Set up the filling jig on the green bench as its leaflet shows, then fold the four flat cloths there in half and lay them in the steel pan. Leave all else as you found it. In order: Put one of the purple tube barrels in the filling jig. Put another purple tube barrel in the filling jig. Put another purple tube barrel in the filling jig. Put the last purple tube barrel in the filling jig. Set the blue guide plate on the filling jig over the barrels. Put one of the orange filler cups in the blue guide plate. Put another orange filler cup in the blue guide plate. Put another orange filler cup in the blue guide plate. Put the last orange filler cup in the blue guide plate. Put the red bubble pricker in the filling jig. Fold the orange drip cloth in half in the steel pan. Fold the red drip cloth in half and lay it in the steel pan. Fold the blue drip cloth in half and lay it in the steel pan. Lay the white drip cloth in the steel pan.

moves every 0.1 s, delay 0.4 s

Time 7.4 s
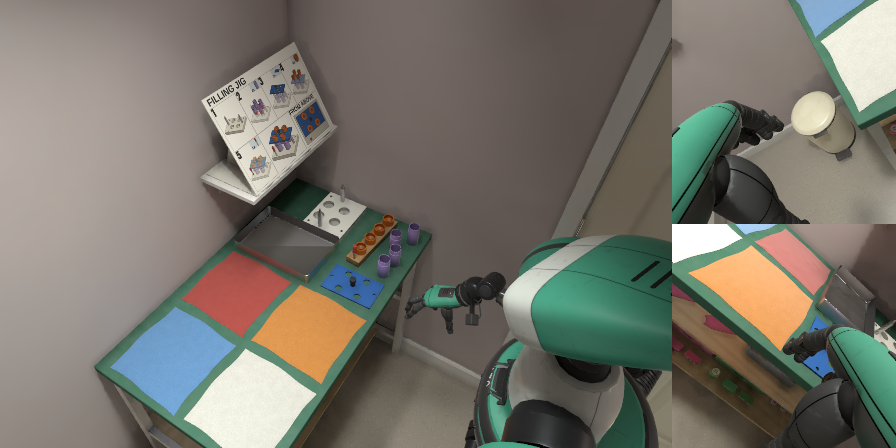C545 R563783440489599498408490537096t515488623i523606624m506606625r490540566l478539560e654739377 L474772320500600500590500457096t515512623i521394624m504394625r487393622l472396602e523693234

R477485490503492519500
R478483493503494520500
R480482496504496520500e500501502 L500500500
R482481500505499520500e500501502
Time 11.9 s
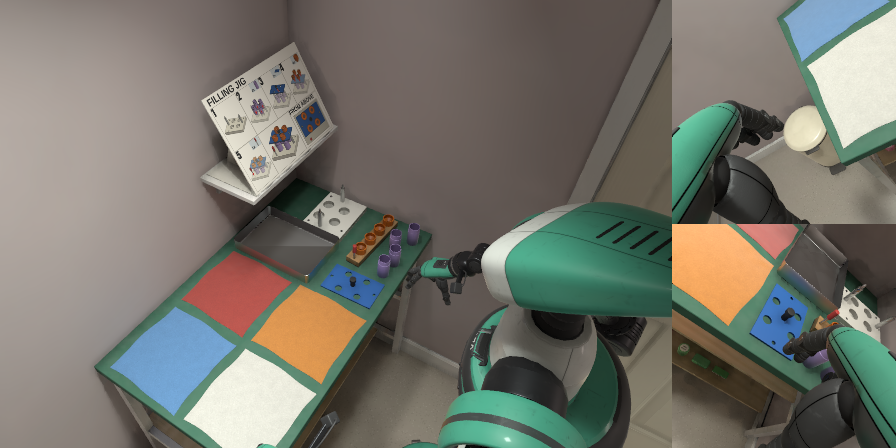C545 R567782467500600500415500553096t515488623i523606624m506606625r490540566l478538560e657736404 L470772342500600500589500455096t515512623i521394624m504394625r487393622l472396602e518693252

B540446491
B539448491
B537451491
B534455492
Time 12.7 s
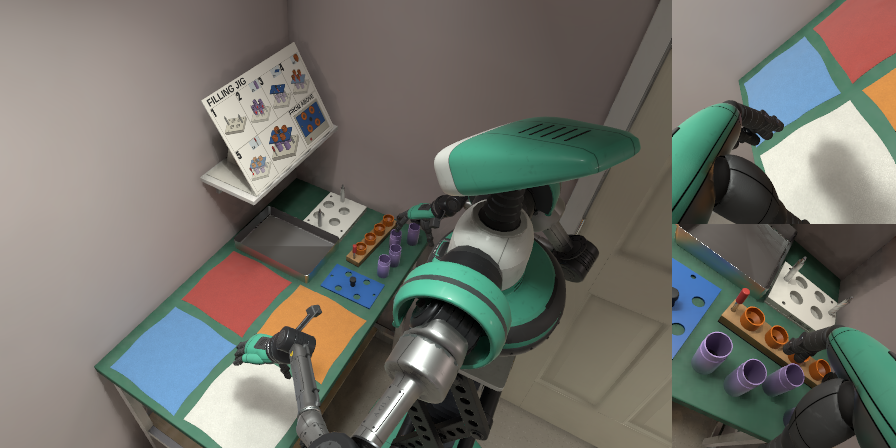C545 R564782524500600500418500557096t515488623i523606624m506606625r490540566l478538560e651736455 L460772404500600500587500450096t515512623i521394624m504394625r487393622l472396602e503693311

B508490498
hold
hold
hold
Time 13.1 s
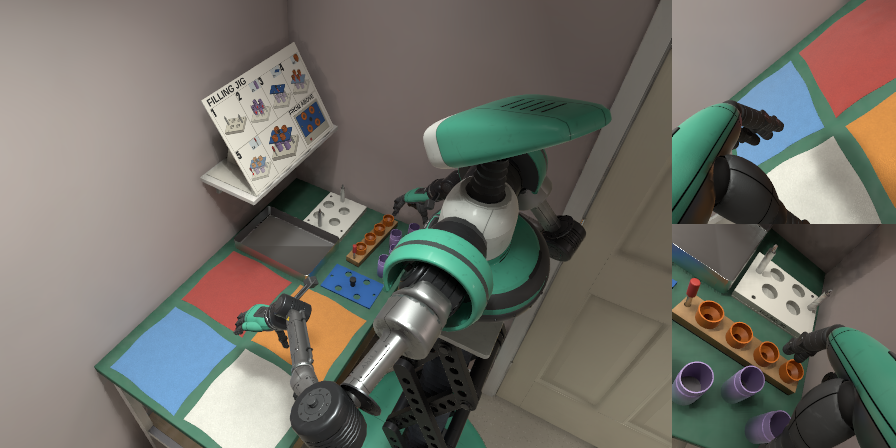C545 R563783541500600500419500558096t515488623i523606624m506606625r490540566l478538560e649736472 L457772423500600499586500449096t515512623i521394624m504394625r487393622l472396602e499693331

hold
hold
R501502503t500502501i500495501m500498500e503498504
R502502503t500507501i500489501m500492500e506496507
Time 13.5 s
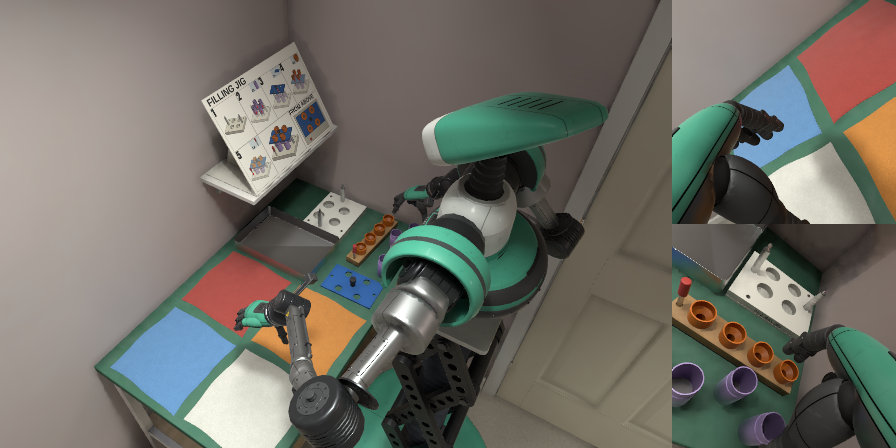C545 R563782542500600500419500559096t515488623i523606624m506606625r490540566l478538560e649736475 L457772424500600500586500449096t515512623i521394624m504394625r487393622l472396602e498693334

R503504504t500511501i501486501m500488500e505497507
R504505505t500512501i501488500m500488500
R506508508t500512500i500489500m500488500
R507509510t500512500i500496500m500489500
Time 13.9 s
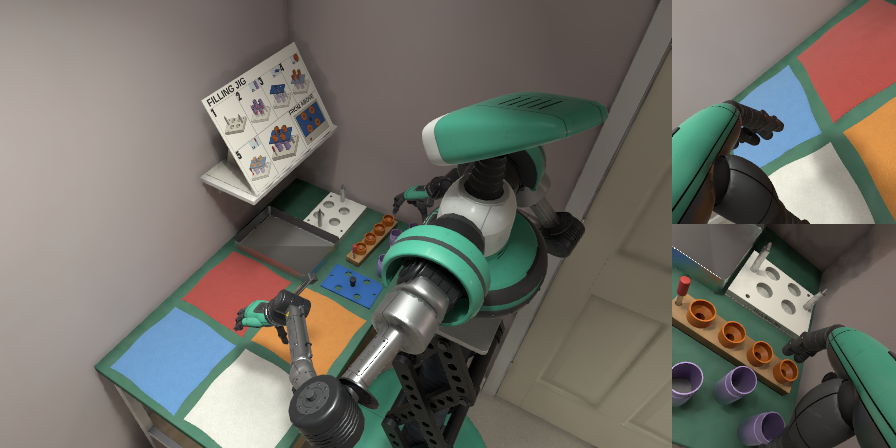C545 R563783543500600500419500559096t515489623i523602625m506605625r490540566l478538560e649735476 L457772425500600500586500449096t515512623i521394624m504394625r487393622l472396602e498693334

R507509510t500505500i500496500m500495500
R506510510500499500500t500501500i500500499
R506510509t500507500i500495500m500497500r500500499l500501499
R506510509t500501500i500499500m500498500r499500500
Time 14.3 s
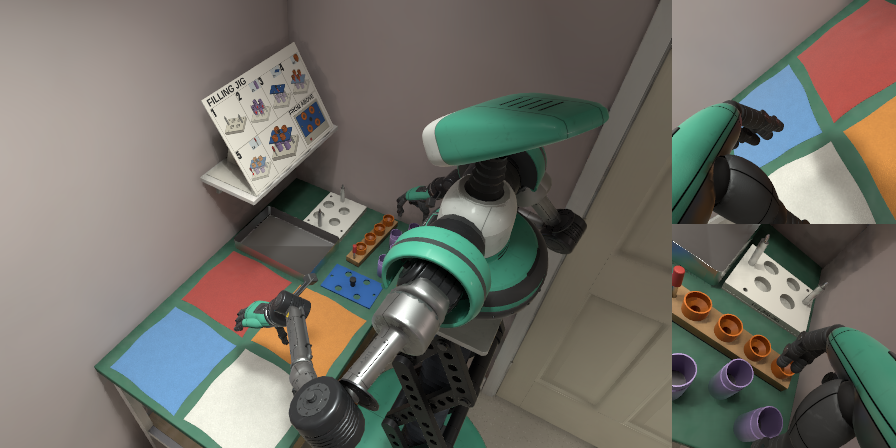C545 R565786545500600500419500559069t515504625i524586626m506590625r490540566l478538560e651734478 L457772424500600500586500449096t515512623i521394624m504394625r487393622l472396602e498693334

R506510508t500506500i500496501m500496500r500500499
R504511506t500499500i500501500m500499500r500500501
R503513504
R502514503
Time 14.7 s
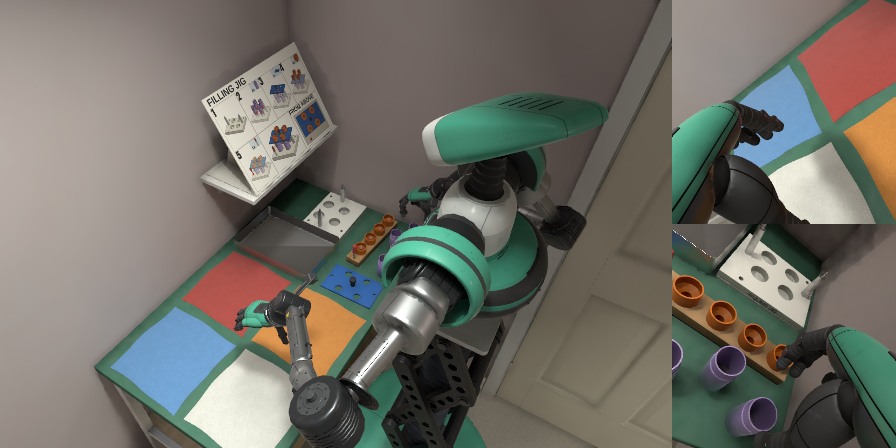C545 R568790549500600500418500558058t515510625i524583625m506585625r490540566l478539560e651734481 L457772425500600500586500449096t515512623i521394624m504394625r487393622l472396602e498693334

R501514501
R500514500
R500513500
R500510500
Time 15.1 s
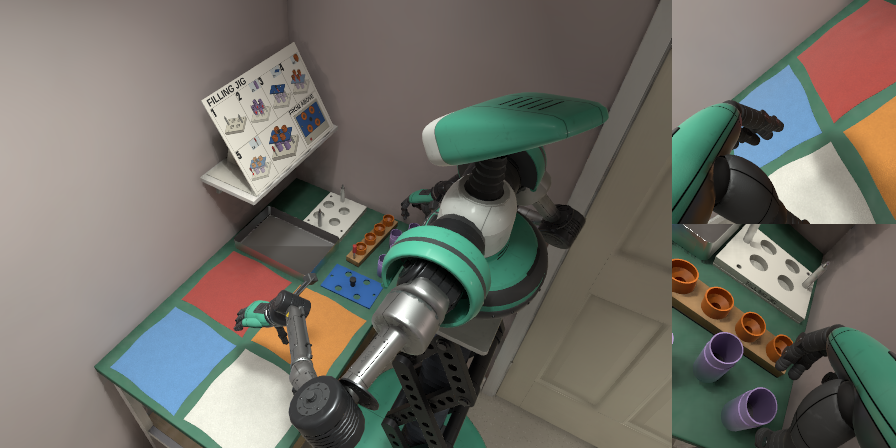C545 R570795552500600500418500558057t515511625i524583625m506583625r490540566l478539559e651734482 L457772425500600500586500449096t515512623i521394624m504394625r487393622l472396602e498693334

R500507500
R500505500
hold
hold
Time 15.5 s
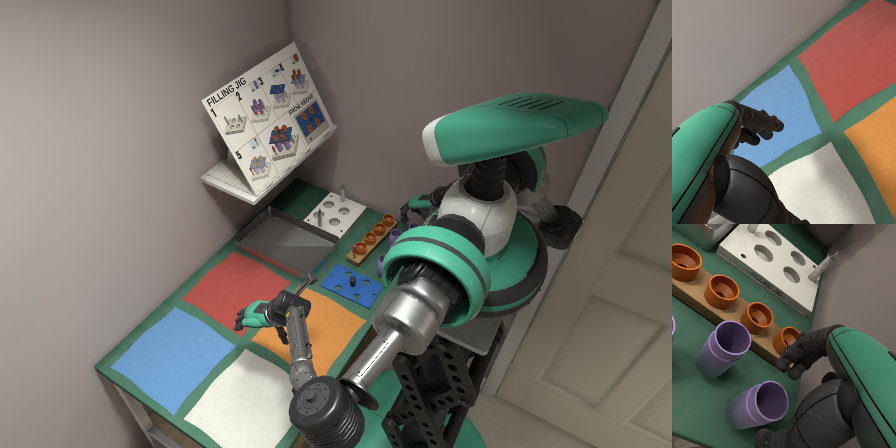C545 R570801552500600500418500558058t515511625i524583625m506583625r490540566l478539559e650735483 L457772425500600500586500449096t515512623i521394624m504394625r487393622l472396602e498693334

R500500500
hold
Rt500502500i500497500m501497500
R500501500t500505500i500495500m501495500
R500502499i500495500m500495500
R500503499t500504500i500495500m500495500
R500503499t500504500i500495500m500495500
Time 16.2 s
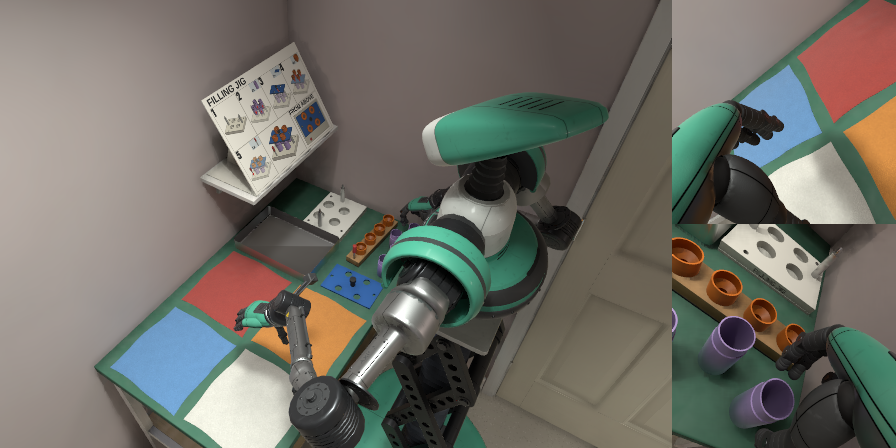C545 R570803552500600500418500558058t515511625i524583625m506583625r490540566l478539559e650736483 L457772425500600500586500449096t515512623i521394624m504394625r487393622l472396602e498693334

Rt500504500i500495500m500495500
Rt500504500i500495500m500495500
Rt500504500i500495500m500495500
Rt500504500i500495500m500495500
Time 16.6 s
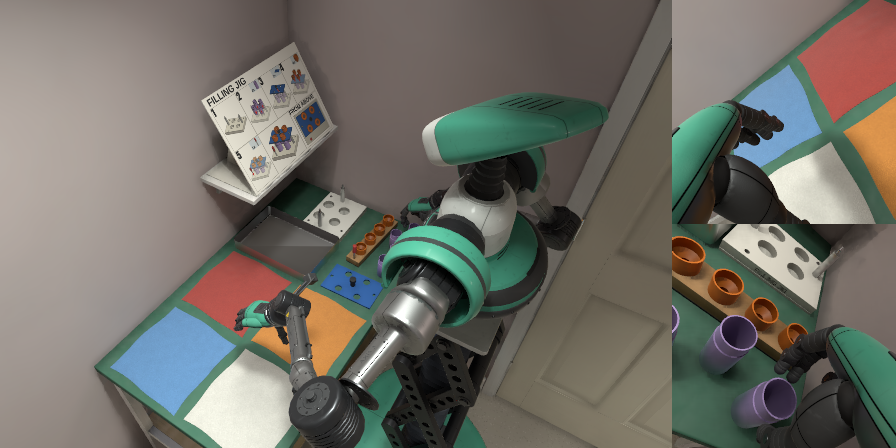C545 R570804552500600500418500558048t515515625i524578625m506578625r490540566l478539559e649736483 L457772425500600500586500449096t515512623i521394624m504394625r487393622l472396602e498693334

Rt499505500i500495500m500495500
Rt499500500i500495500m500495500
Rt500503499i500499499m500498499r500500499
Rt501509498i499498499m500497498r500500498l501500499
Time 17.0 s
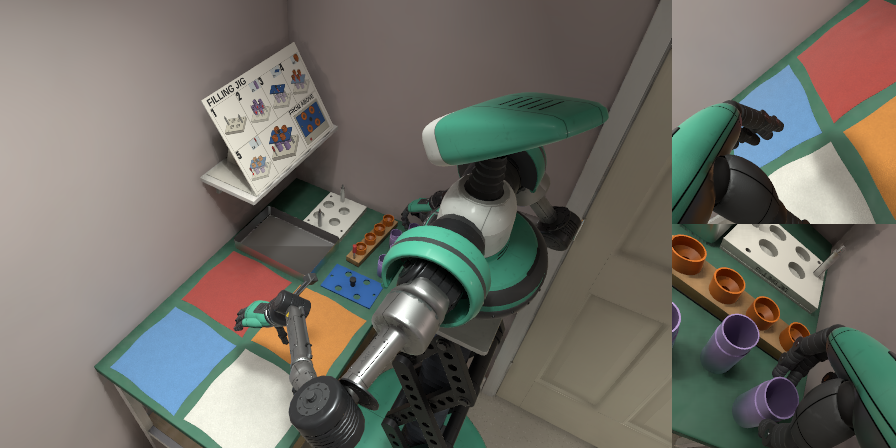C545 R570804552500600500418500558037t516520625i524572625m506571625r490540566l478539559e649736482 L457772425500600500586500449096t515512623i521394624m504394625r487393622l472396602e498693334

R501500500t502516497i499497499m500496498r500500497l501500497
Ri499495499m500494498r500500497
Ri499493499r500500497
Rm499493498r500500497l501500498
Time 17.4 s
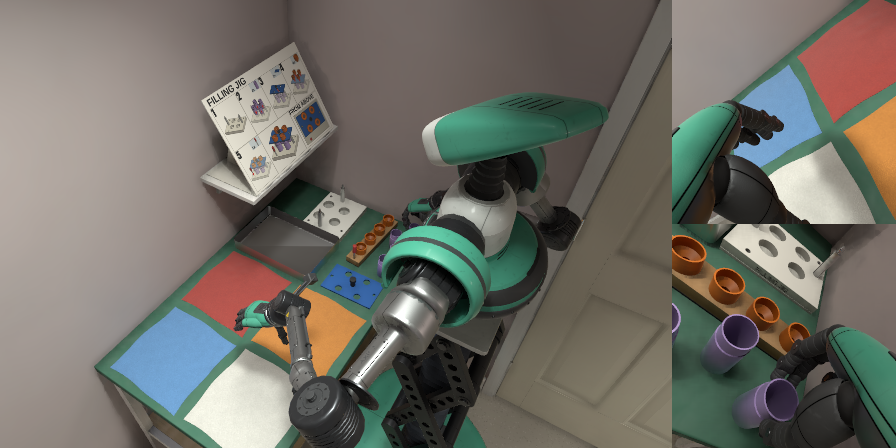C545 R570804552500600500418500558033t515519625i524568625m506568626r490540566l478539559e649736482 L457772425500600500586500449096t515512623i521394624m504394625r487393622l472396602e498693334

Rr500500497l501501498
Rt500513497r500500497l500501498
R500499500
R500496500r500501497l500500498
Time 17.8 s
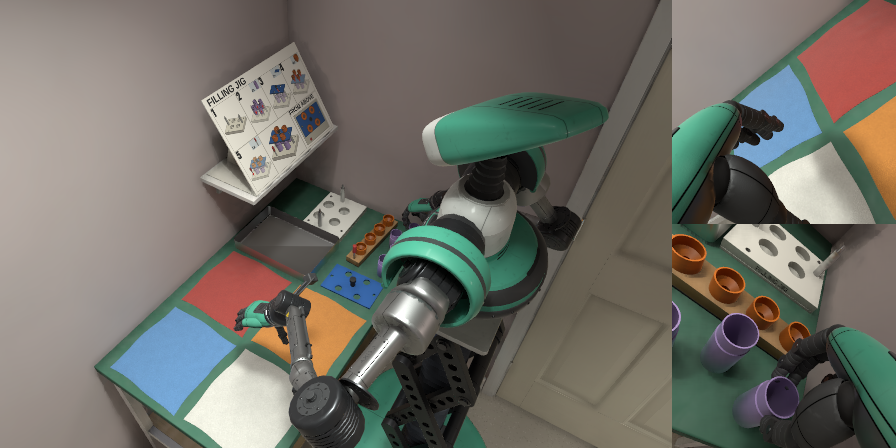C545 R570804552500600500418500558031t516523624i524569625m507569625r490540563l479539556e649736482 L457772425500600500586500449096t515512623i521394624m504394625r487393622l472396602e498693334

R500493500
R500488500
R500483500r500501498l500501498
R500478500
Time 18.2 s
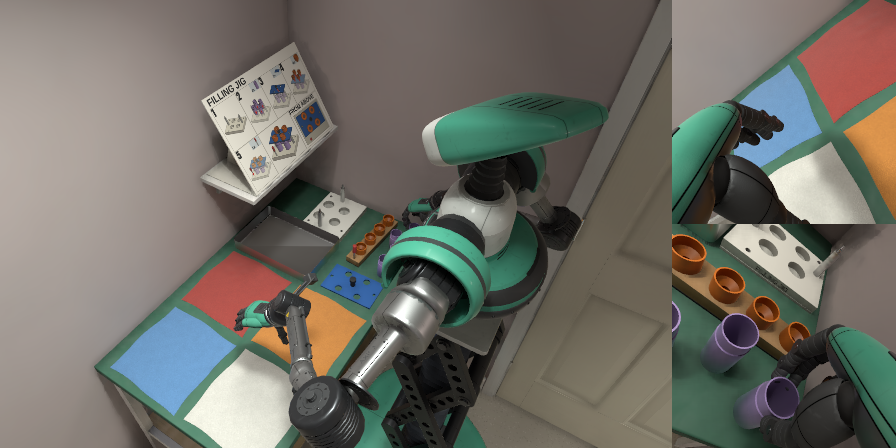C545 R570804552500600500418500558031t515522624i523569626m506568625r490540560l479540554e649736482 L457772425500600500586500449096t515512623i521394624m504394625r487393622l472396602e498693334

R498475500
R493476503r499502499
R487479508
R477487513
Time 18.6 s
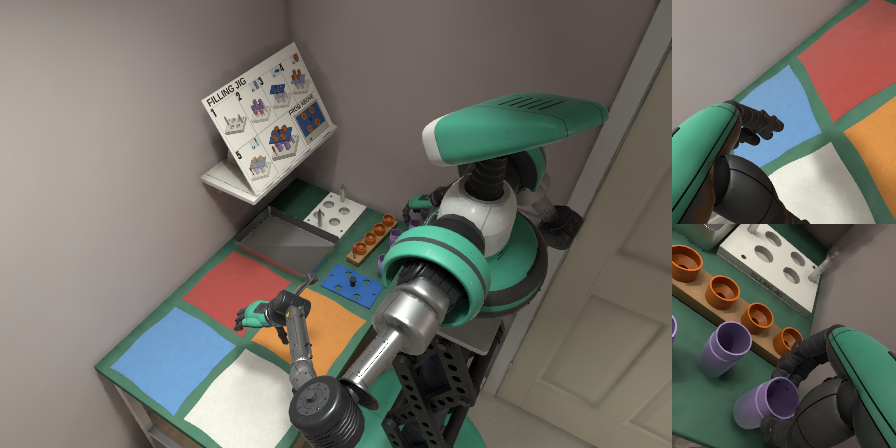C545 R570799552500600500418500558031t515522624i523569626m506568625r490541557l479541552e651735482 L457772425500600500586500449096t515512623i521394624m504394625r487393622l472396602e498693334

R470495517
R466499519
R465499519
R465499518
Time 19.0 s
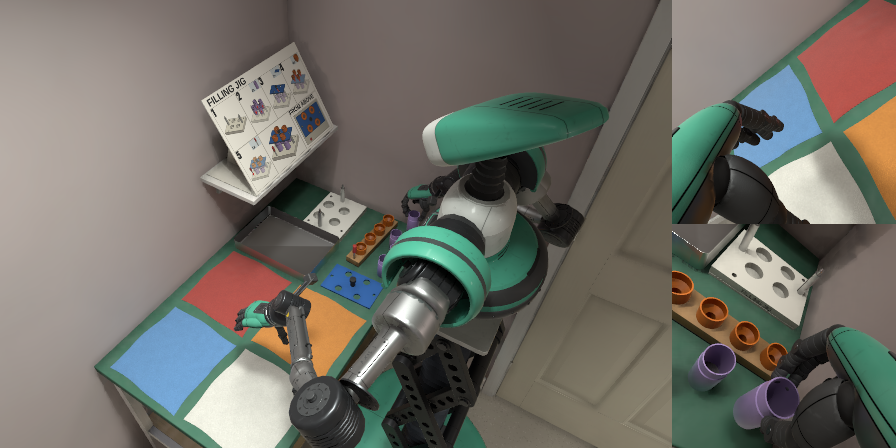C545 R567789553500600500418500558031t515522624i523569626m506568625r490543556l478541551e651735485 L457772424500600500586500449096t515512623i521394624m504394625r487393622l472396602e498693334

R466499518
R466498518500500501500
R466498518
R466499518
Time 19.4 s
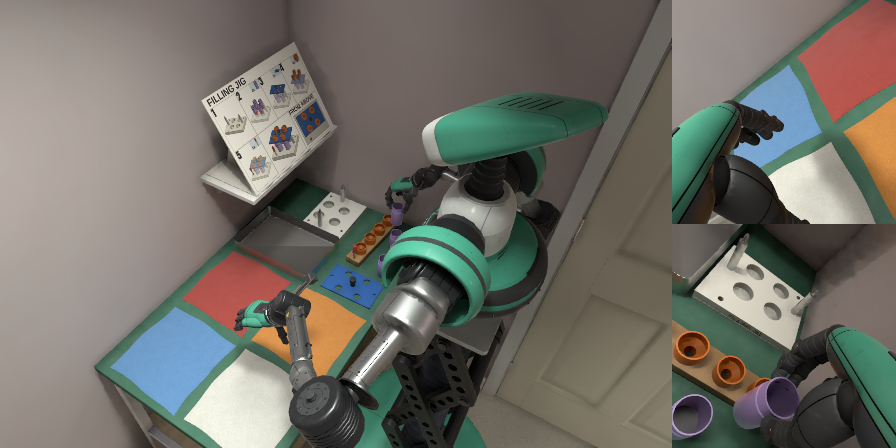C545 R553788561501600500419501558031t515522624i523569626m506568625r490543556l478541551e640742497 L457772425500600500586500449096t515512623i521394624m504394625r487393622l472396602e498693334

R466500518
R466500519e465503517
R467501519
R467502520
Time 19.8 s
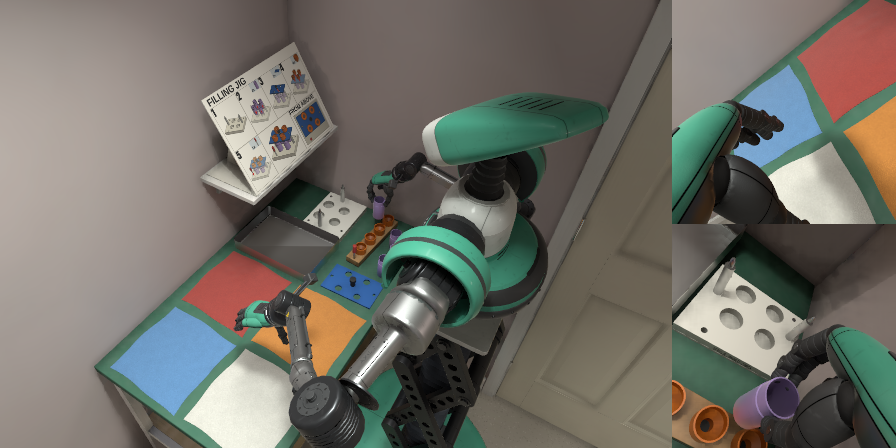C545 R538788569500600500419500558031t515522624i523569626m506568625r490543556l478541551e627746507 L457772425500600500586500449096t515512623i521394624m504394625r487393622l472396602e498693334

R467503520
R467504520
R468504521
R469504521
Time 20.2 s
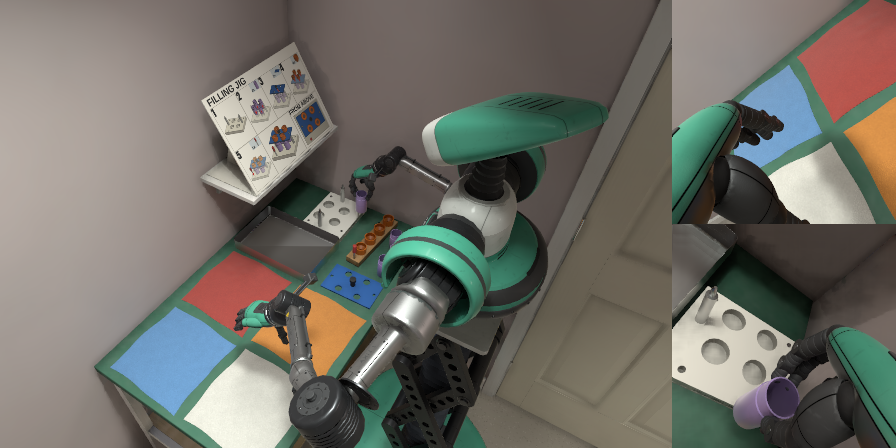C545 R523788577500600499419501558031t515522624i523569626m506568625r490543556l478541551e612747515 L457772425500600500586500449096t515512623i521394624m504394625r487393622l472396602e498693334

R470505519
R474507515
R480509512500499501500
R487512508
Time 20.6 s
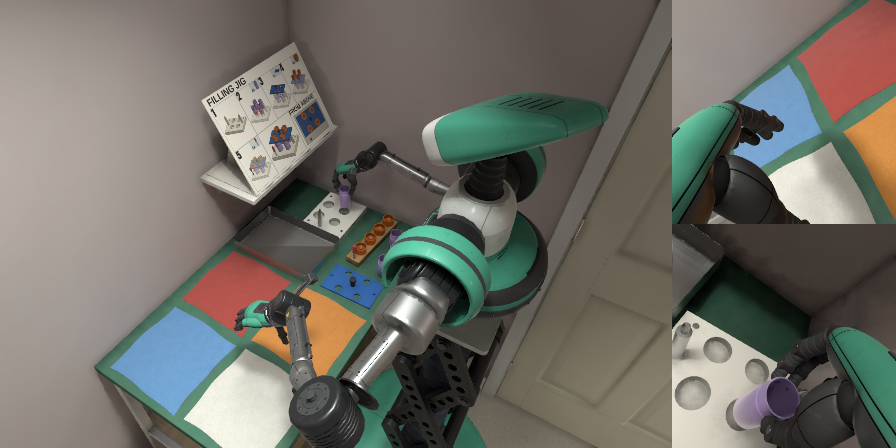C545 R508790586500600499419501558031t515522624i523569626m506568625r490543556l478541551e596744522 L457772425500600500586500449096t515512623i521394624m504394625r487393622l472396602e498693334

R492513504501500500500
R496512502
R498508501
R499504501
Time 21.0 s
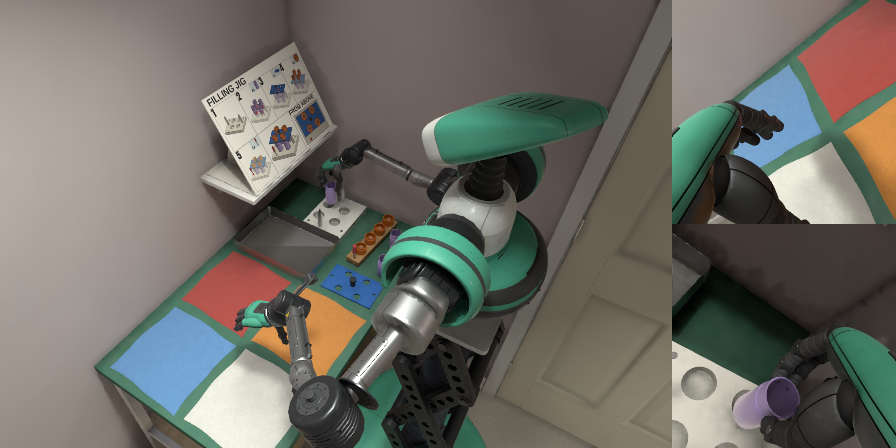C545 R497793593500600499418501558031t515523624i523569626m506568625r490543556l478541551e582739527 L457772425500600500586500449096t515512623i521394624m504394625r487393622l472396602e498693334

hold
hold
hold
R501499500
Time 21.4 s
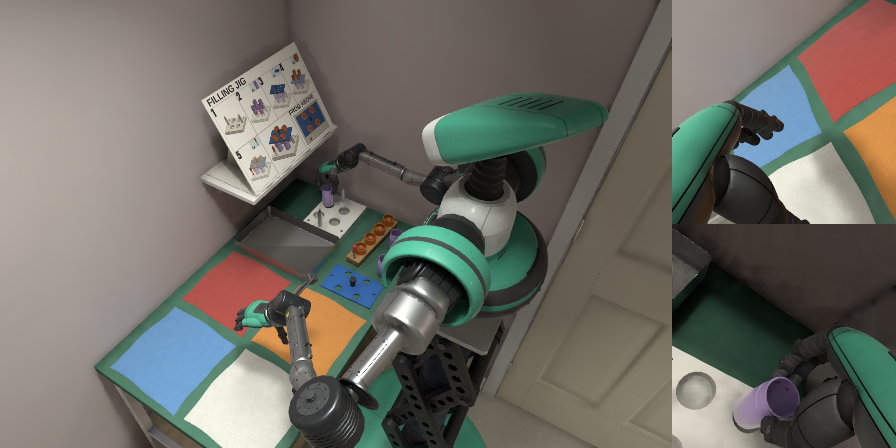C545 R494797594501600500418501558031t515523624i523569626m506568625r490543556l478541551e578737527 L457772425500600500586500449096t515512623i521394624m504394625r487393622l472396602e498693334

R502499500
R503500500
R503500500
hold
hold
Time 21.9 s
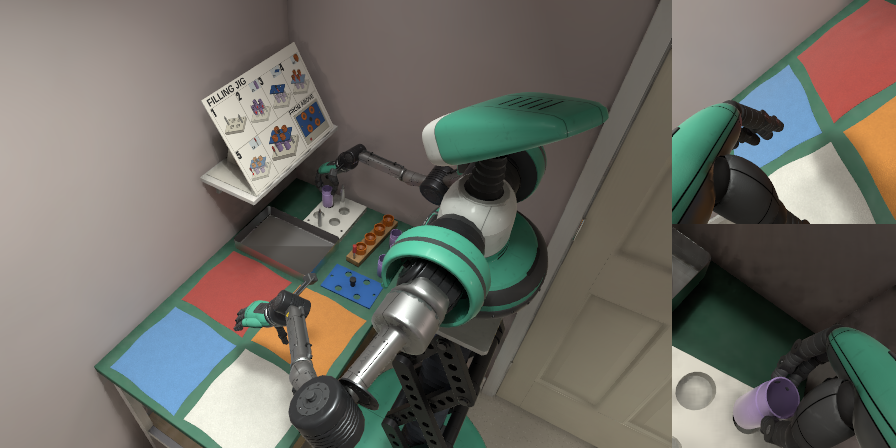C545 R495798595500600500418500558031t515523624i523569626m506568625r490543556l478541551e578737527 L457772425500600500586500449096t515512623i521394624m504394625r487393622l472396602e498693334

hold
R501500500
R502501501
R501502501
R500503500
R500504500
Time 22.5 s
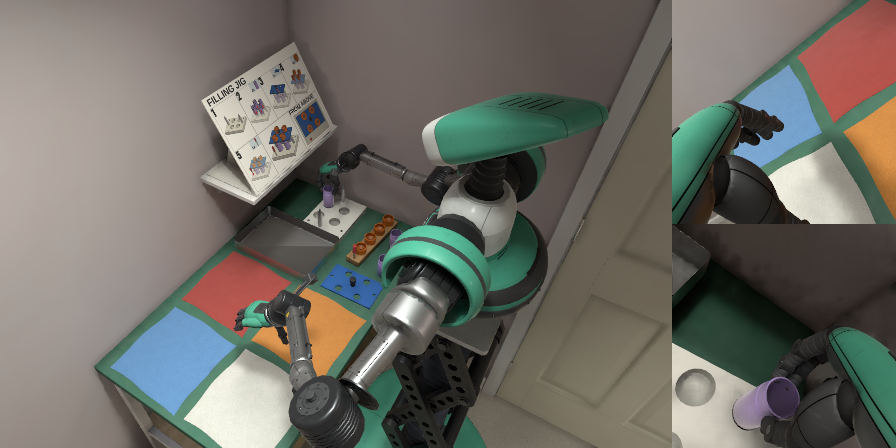C545 R495798595500600500418500558031t515523624i523569626m506568625r490543556l478541551e579737527 L457772425500600500586500449096t515512623i521394624m504394625r487393622l472396602e498693334

R500503500
R500502500
R500502500
hold
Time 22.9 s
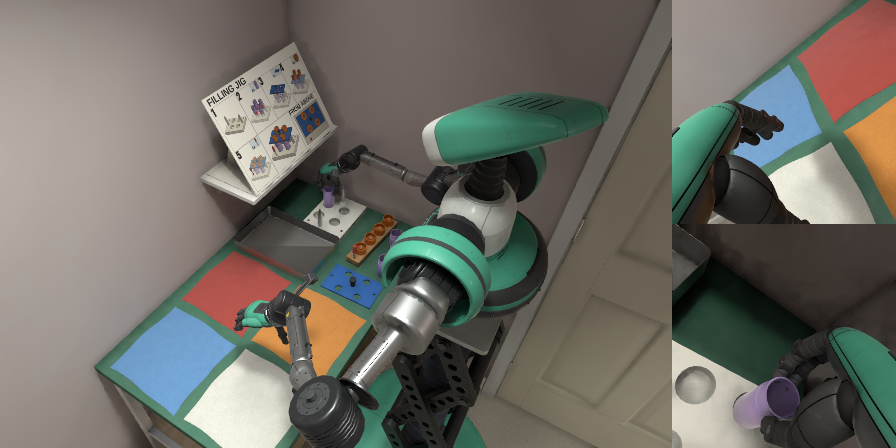C545 R496799595500600500418500558031t515523624i523569626m506568625r490543556l478541551e579737527 L457772425500600500586500449096t515512623i521394624m504394625r487393622l472396602e498693334

hold
hold
R500501500
R500503500
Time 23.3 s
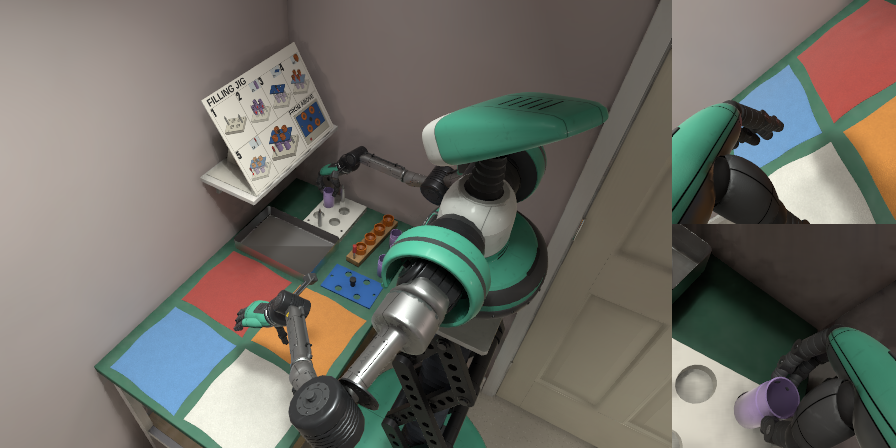C545 R496800595500600500418500558031t515523624i523569626m506568625r490543556l478541551e579737527 L457772425500600500586500449096t515512623i521394624m504394625r487393622l472396602e498693334

R500504499
R500505499
R500505500
R500503500
R500502500
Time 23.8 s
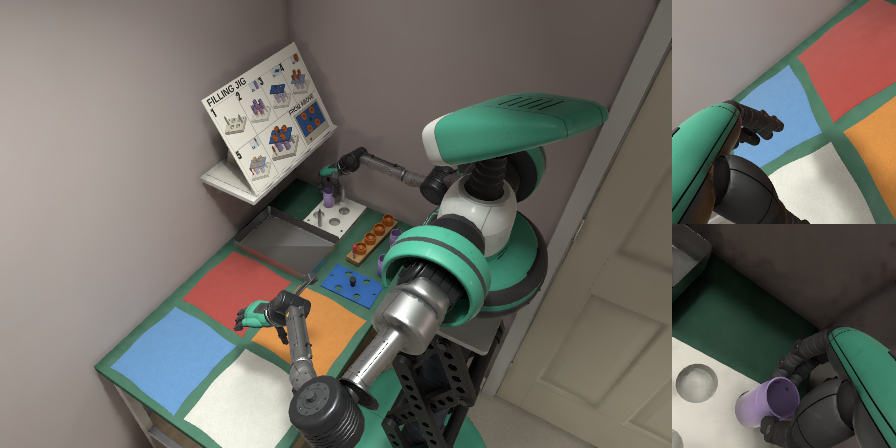C545 R496801595500600500418500558031t515523624i523569626m506568625r490543556l478541551e578737527 L457772425500600500586500449096t515512623i521394624m504394625r487393622l472396602e498693334

hold
hold
Rt500509498i499495498m500495498
Rt500503500i500498500m500498500
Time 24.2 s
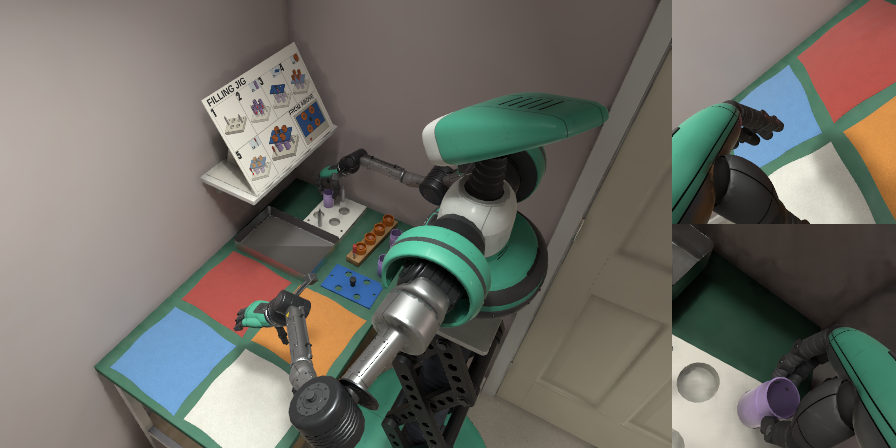C545 R496803595500600500418500558031t515522624i523568626m506568625r490543556l478541551e578737527 L457772425500600500586500449096t515512623i521394624m504394625r487393622l472396602e498693334

Rt500499500i500501500m500501500
Ri500502500m500502500
Rt500499500i500503500m500503500
Rt500498500i500503500m500503500
Rt500495500i500507500m500507500r500499501l500499501
Rt500492500i500510500m500510500r500499502l501498503
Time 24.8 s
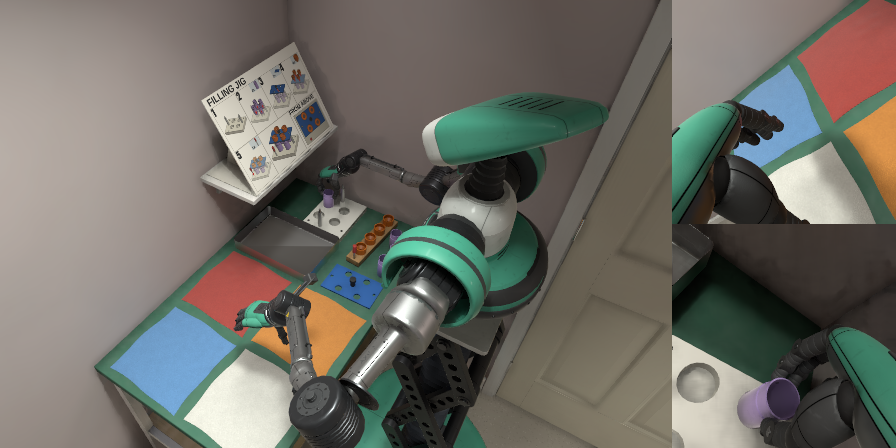C545 R496803595500600500418500558033t515521624i523568626m506568625r490543556l478541551e577737527 L457772424500600500586500449096t515512623i521394624m504394625r487393622l472396602e498693334

Rt500494500r500498506l501498505
Rr500499504
hold
Rr500498503l500500502
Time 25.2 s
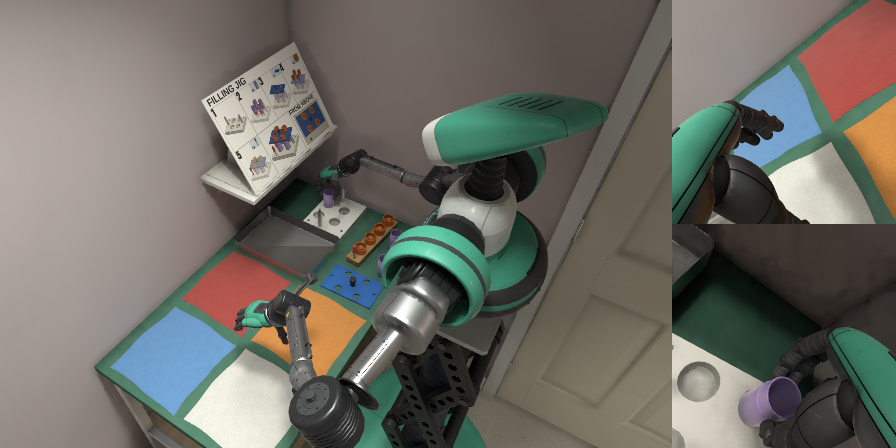C545 R496803595500600500418500558040t515518624i523573625m506573625r490543556l478541551e577737527 L457772425500600500586500449096t515512623i521394624m504394625r487393622l472396602e498693334

Rr500498503
R500499500r500499503l500500502
Rr500500502
Rl500500502
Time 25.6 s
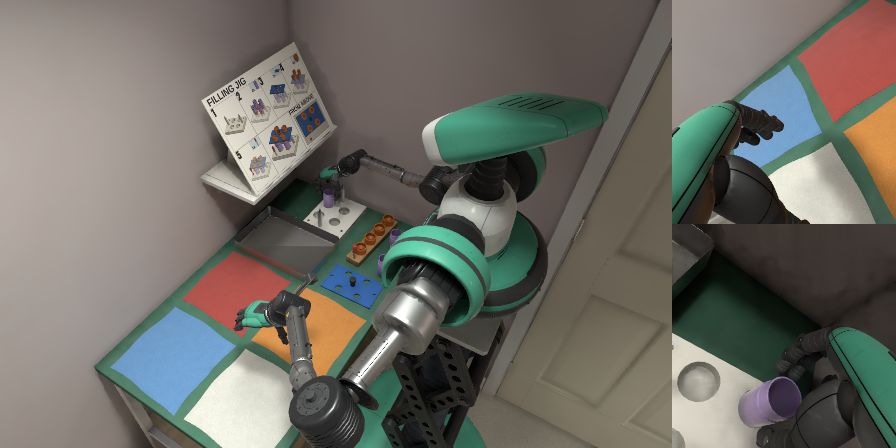C545 R496803595500600500418500558054t514513624i523581625m506581625r490541561l479539556e577737527 L457772425500600500586500449096t515512623i521394624m504394625r487393622l472396602e498693334

Rr500501502
Rl501500501
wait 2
R500496500i500501500m501501500
R500492500
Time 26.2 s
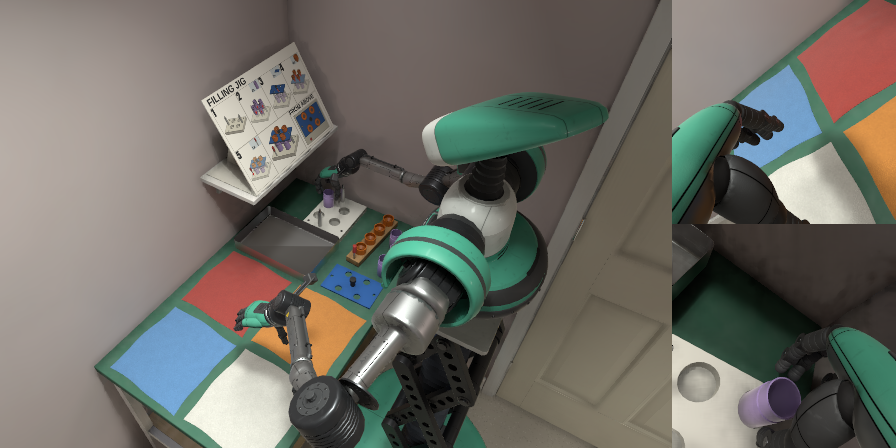C545 R496803595500600500418500558054t514512624i523581625m506581625r490540565l478539559e577737527 L457772425500600500586500449096t515512623i521394624m504394625r487393622l472396602e498693334

R501487500
R501482500
R502478498
R505479494
R512484486
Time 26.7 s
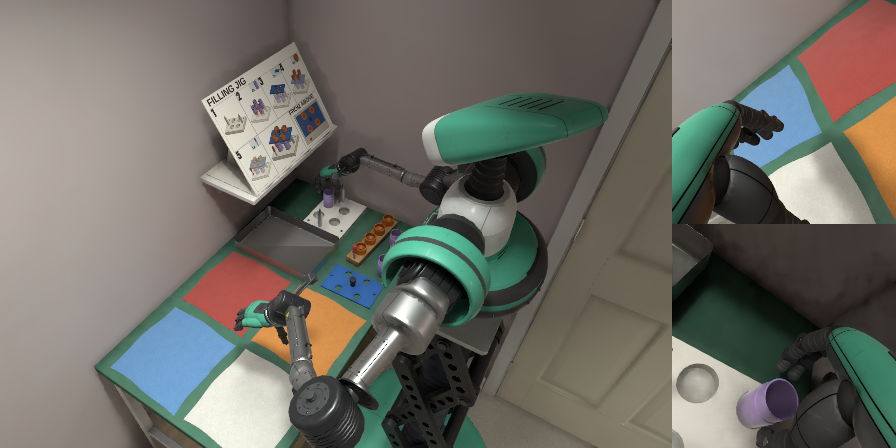C545 R496801595500600500418500558054t514512624i523581625m506582625r490540566l479539559e578737527 L457772425500600500586500449096t515512623i521394624m504394625r487393622l472396602e498693334

R520490478
R525494473
R526496472
R527497471
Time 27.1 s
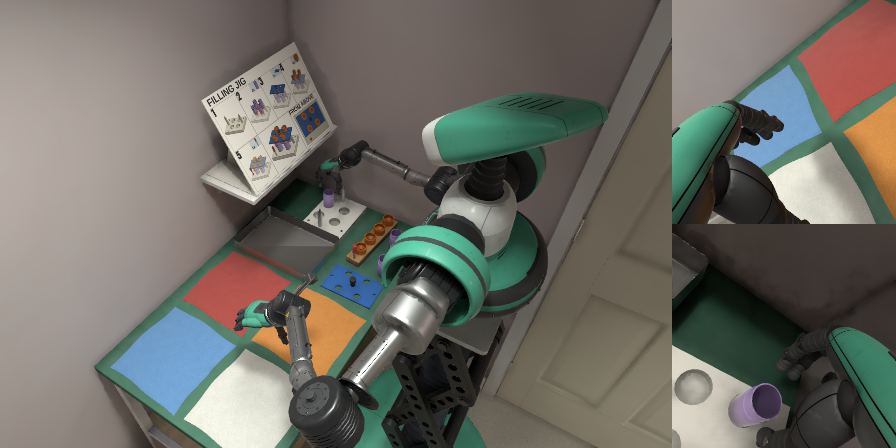C545 R497793594500600500418500558055t514512624i523582625m507582625r490540566l479539559e582738527 L457772425500600500586500449096t515512623i521394624m504394625r487393622l472396602e498693334

R527498471499500500500
R527499472
R527499472
R529500473
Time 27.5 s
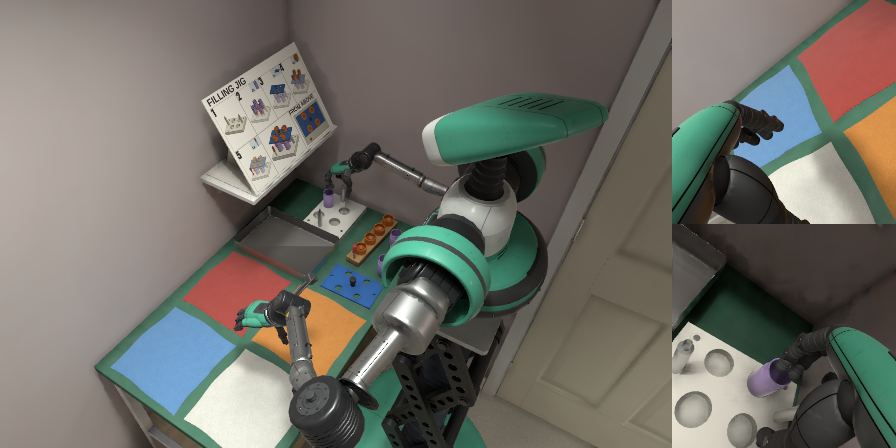C545 R507790583500600501418500558055t514512624i523582625m507582625r490540566l479539559e596745521 L457772425500600500586500449096t515512623i521394624m504394625r487393622l472396602e498693334

R530502475
R531503476e530500476
R531503476
R532502476
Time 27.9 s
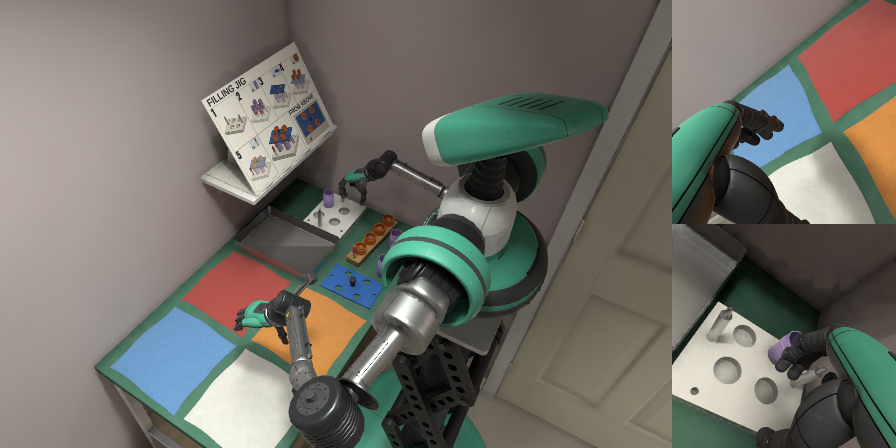C545 R519789571500600500418499558055t514512624i523582625m507582625r490540566l479539559e611748513 L457772425500600500586500449096t515512623i521394624m504394625r487393622l472396602e498693334

R531502476
R531502476
R531503477
R528506479
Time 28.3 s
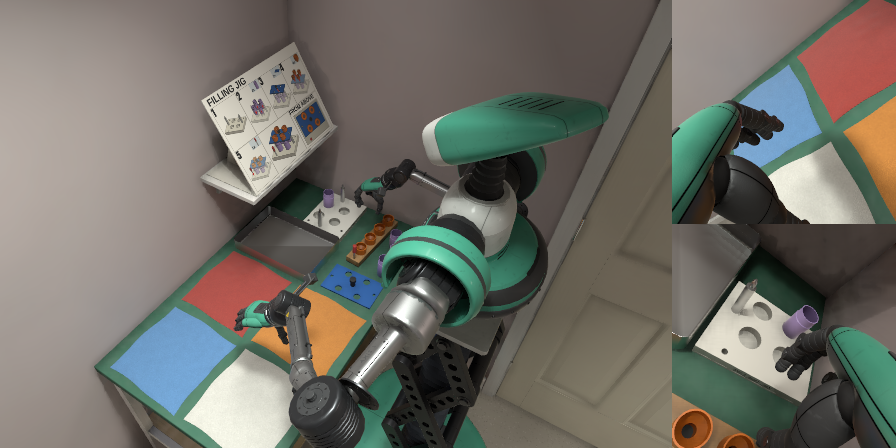C545 R532790560499600500418500558055t514512624i523582625m507582625r490540566l479539559e625748503 L457772425500600500586500449096t515512623i521394624m504394625r487393622l472396602e498693334

R524510481
R516516488
R507522495
R502523499
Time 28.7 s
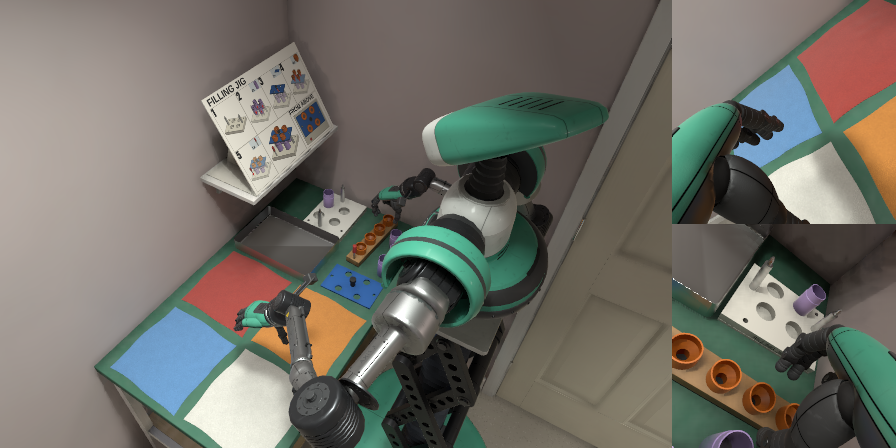C545 R546790550499600500418500558055t514512624i523582625m507582625r490540566l479539559e639743493 L457772425500600500586500449096t515512623i521394624m504394625r487393622l472396602e498693334

R500519500
R500514500
R500510500
hold
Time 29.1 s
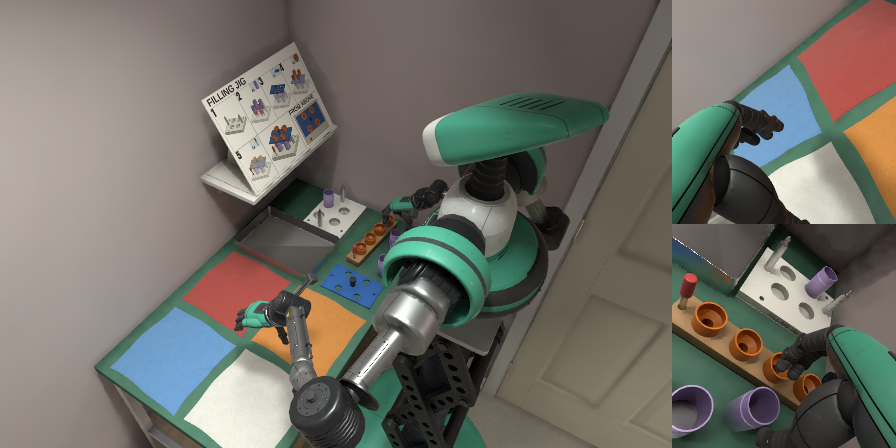C545 R553797544500600499418500557055t514512624i523582625m507582625r490540566l479539559e645740486 L457772424500600500586500449096t515512623i521394624m504394625r487393622l472396602e498693334

R500501500
hold
hold
Rt501505500i500495500m500495500
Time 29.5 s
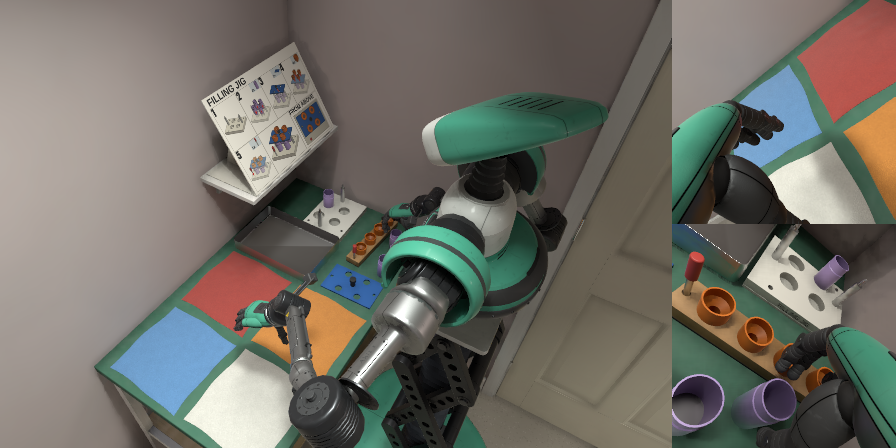C545 R553804544500600499418500557055t514512624i523582625m507582625r490540566l479539559e643741486 L457772425500600500586500449096t515512623i521394624m504394625r487393622l472396602e498693334

hold
Rt500505500i500495500m500495500
Rt500504500i500495500m500495500
Rt500504500i500495500m500495500
Rt500504500i500495500m500495500
Rt500504500i500495500m500495500
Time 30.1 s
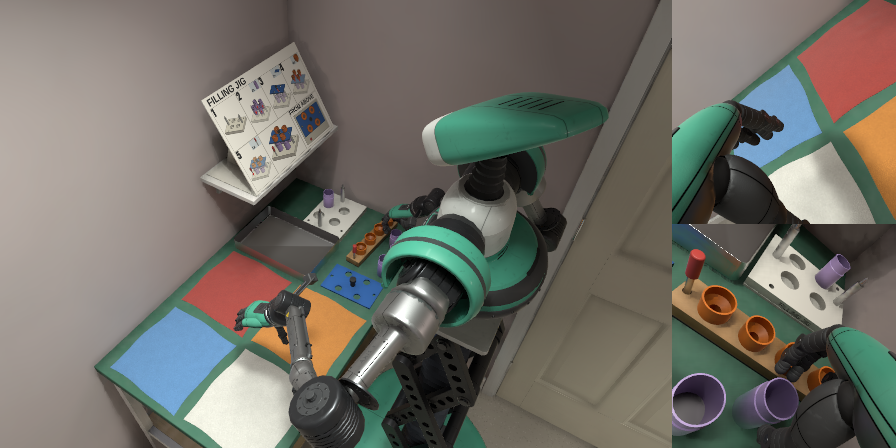C545 R553804544500600499418500557048t515516624i523578625m507578625r490540566l479539559e643741486 L457772425500600500586500449096t515512623i521394624m504394625r487393622l472396602e498693334

Rt500504500i500495500m500495500
Rt500504500i500495500m500495500
Rt500499500i501500500m500495500
Rt500505499i500498499m500499499
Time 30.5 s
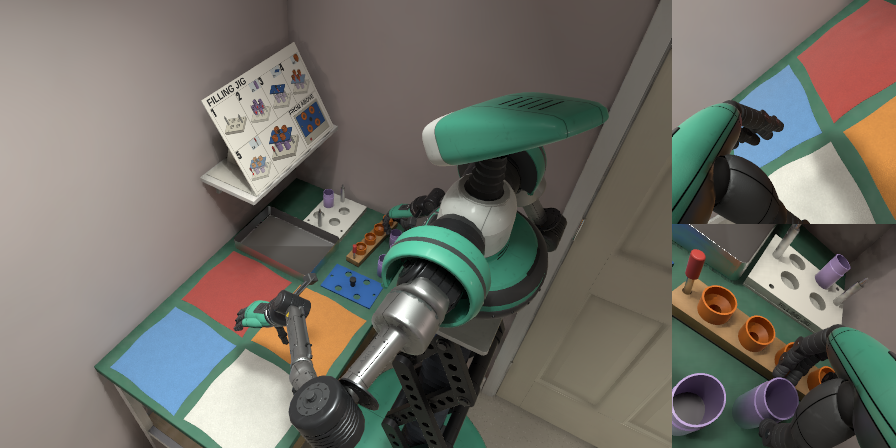C545 R553804544500600499418500557037t515520624i523572625m507572625r490540566l479539559e643741486 L457772425500600500586500449096t515512623i521394624m504394625r487393622l472396602e498693334

Rt501511498i499496499m499498499r500500498l500500498
Rt501512498r500500497
Rm500496499l501500497
Ri500494499m500495498r500500497
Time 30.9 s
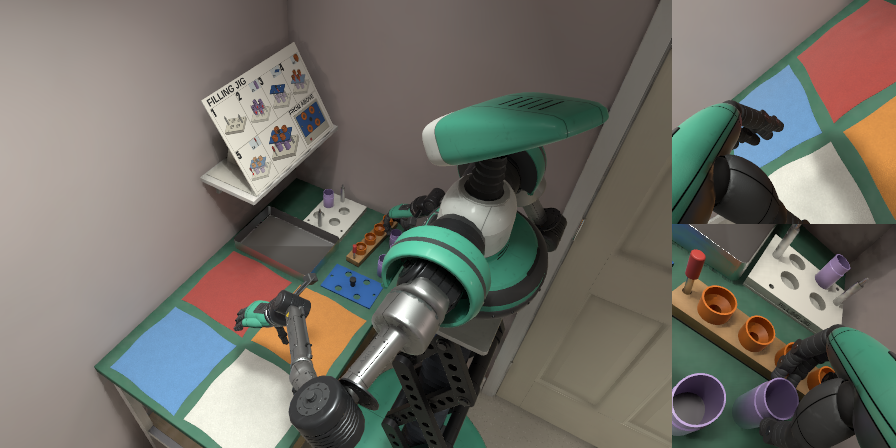C545 R553804544500600499418500557033t515521625i524569626m507568626r490540566l479539559e643741486 L457772425500600500586500449096t515512623i521394624m504394625r487393622l472396602e498693334

Rr500500497l501501498
Rt500510498l500500498
Rr500500497l500500498
Rt500511498l500500498
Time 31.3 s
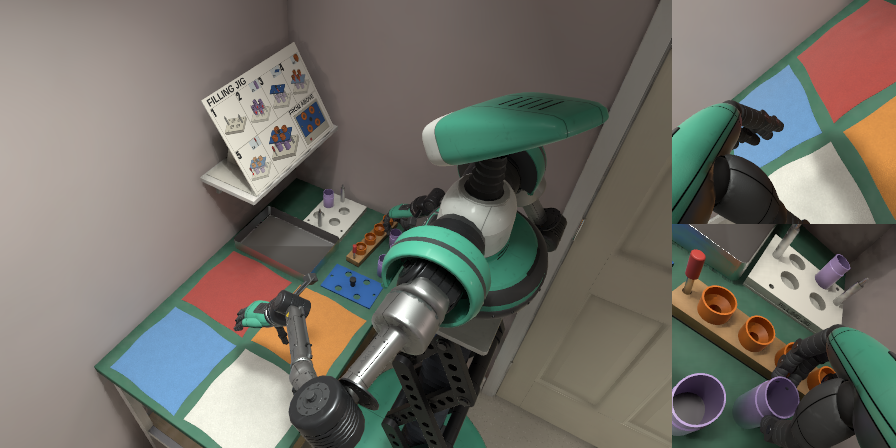C545 R553804544500600499418500557031t515523624i523570626m506569626r490540564l479539557e643741486 L457772425500600500586500449096t515512623i521394624m504394625r487393622l472396602e498693334

Ri499494499r500501497l500501498
Rt501511498m500495499l500501498
Rr500501498l500501498
Rt501512497r500501498
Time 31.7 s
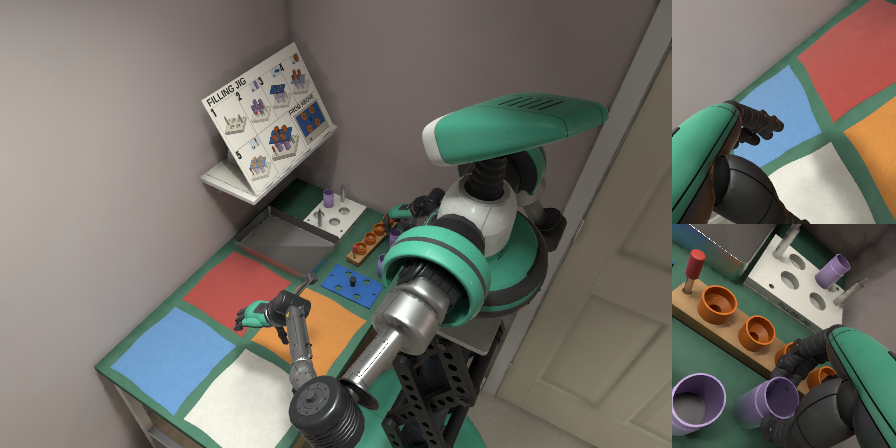C545 R553804544500600499418500557031t515523624i524569626m506568625r490540561l479539555e643741486 L457772425500600500586500449096t515512623i521394624m504394625r487393622l472396602e498693334

Ri499493498m500494498l500501499
Rr499501499
Rr499502499
Rt502513497
R500498500
R500494500t502514497
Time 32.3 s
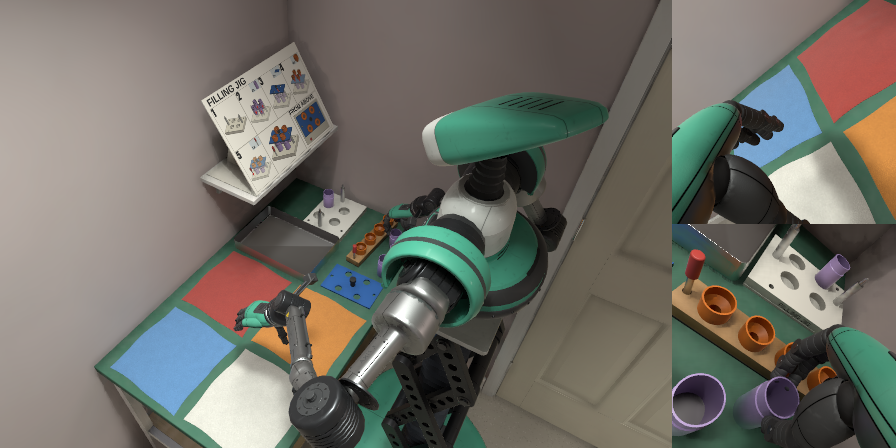C545 R553804544500600499418500557031t515523624i524569626m506568625r490541556l478541551e643741486 L457772425500600500586500449096t515512623i521394624m504394625r487393622l472396602e498693334

R500490500
R500485500
R500480500
R500475500
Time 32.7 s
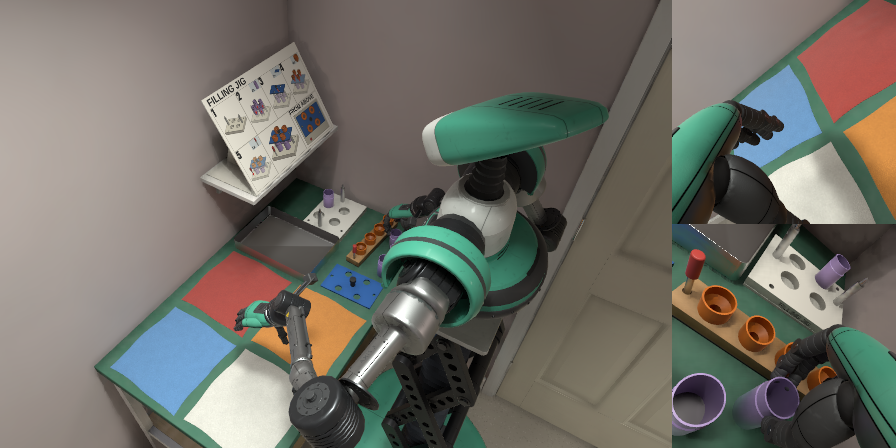C545 R553804544500600499418500557031t515523624i524568625m506568625r490543556l478542551e643741486 L457772425500600500586500449096t515512623i521394624m504394625r487393622l472396602e498693334

R496473502
R491475506
R482482511
R474491516
